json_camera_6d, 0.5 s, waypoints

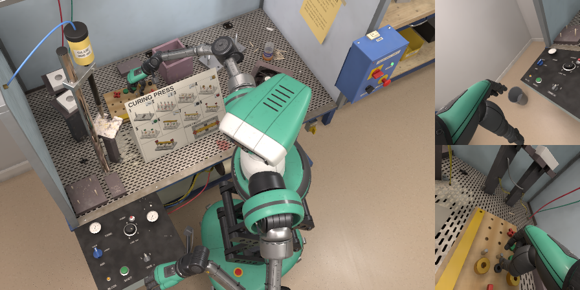R -378 -253 2120, -8 52 85, -99 8 -15, 10, tips 15 29 124, 15 64 126, 6 44 74, -10 40 66, -22 39 59. L -166 435 1487, -4 52 86, 99 -13 12, 96, tips 15 12 123, 21 -106 124, 4 -106 125, -13 -107 122, -28 -104 102. Base. Camera 1758, 4 -52 -86
{"right": {"position": [-0.378, -0.253, 2.120], "rotation": [0.148, 0.849, -0.507, -0.985, 0.083, -0.148], "gripper": 0.010, "thumb": [0.015, 0.029, 0.124], "index": [0.015, 0.064, 0.126], "middle": [0.006, 0.044, 0.074], "ring": [-0.010, 0.040, 0.066], "little": [-0.022, 0.039, 0.059]}, "left": {"position": [-0.166, 0.435, 1.487], "rotation": [-0.169, -0.847, 0.504, 0.985, -0.126, 0.117], "gripper": 0.096, "thumb": [0.015, 0.012, 0.123], "index": [0.021, -0.106, 0.124], "middle": [0.004, -0.106, 0.125], "ring": [-0.013, -0.107, 0.122], "little": [-0.028, -0.104, 0.102]}, "base": [0.000, 0.000, 0.000]}

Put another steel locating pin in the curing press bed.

{"right": {"position": [-0.381, -0.241, 2.141], "rotation": [0.145, 0.850, -0.506, -0.986, 0.081, -0.148], "gripper": 0.010, "thumb": [0.015, 0.029, 0.125], "index": [0.015, 0.064, 0.126], "middle": [0.006, 0.044, 0.074], "ring": [-0.010, 0.040, 0.066], "little": [-0.021, 0.039, 0.059]}, "left": {"position": [-0.165, 0.435, 1.487], "rotation": [-0.169, -0.847, 0.505, 0.985, -0.126, 0.117], "gripper": 0.096, "thumb": [0.015, 0.012, 0.123], "index": [0.021, -0.106, 0.124], "middle": [0.004, -0.106, 0.125], "ring": [-0.013, -0.107, 0.122], "little": [-0.028, -0.104, 0.102]}, "base": [0.000, 0.000, 0.000]}
